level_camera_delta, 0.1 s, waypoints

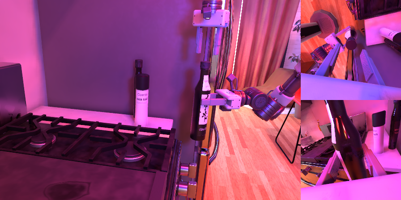R 186 246 814, -99 0 -17, -17 0 99, 54. L 198 79 816, 0 100 0, -79 0 61, 53. Camera 405, 1 30 95, 100 -4 0

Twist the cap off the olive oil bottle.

R500499501500500500488 L500507500499499500500
